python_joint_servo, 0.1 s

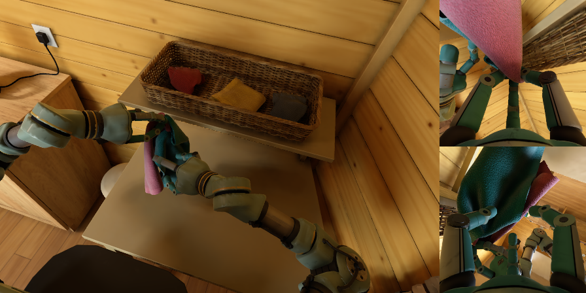R joints 63 38 -63 130 72 -61 -49, 462 30 284, 38 80 -46, -91 42 0, 62, tips 0 -39 146, 34 19 147, -34 19 147. L joints 65 40 -44 134 79 -90 -19, 518 73 378, 69 -58 -44, 61 79 -7, 2, tips 0 13 147, 3 -2 146, -9 -3 150. Torso joints 348. Base. Camera 118 -174 874, 60 13 -79, 29 -95 7
right.servo_j([1.094, 0.657, -1.102, 2.268, 1.256, -1.056, -0.863])
right.gripper.move(0.062)
right.move_thumb(0.000, -0.039, 0.146)
right.move_index(0.034, 0.019, 0.147)
right.move_middle(-0.034, 0.019, 0.147)
left.servo_j([1.127, 0.702, -0.763, 2.347, 1.376, -1.570, -0.337])
left.gripper.move(0.002)
left.move_thumb(0.000, 0.013, 0.147)
left.move_index(0.003, -0.002, 0.146)
left.move_middle(-0.009, -0.003, 0.150)
torso.move(0.348)
base.move(0.000, 0.000, 0.000)

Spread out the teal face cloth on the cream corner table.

right.servo_j([1.108, 0.637, -1.127, 2.176, 1.366, -0.944, -1.088])
right.move_index(0.034, 0.020, 0.146)
right.move_middle(-0.034, 0.019, 0.146)
left.servo_j([1.128, 0.702, -0.763, 2.348, 1.376, -1.571, -0.334])
left.gripper.move(0.052)
left.move_thumb(0.000, -0.020, 0.122)
left.move_index(-0.035, 0.020, 0.103)
left.move_middle(0.036, 0.021, 0.101)
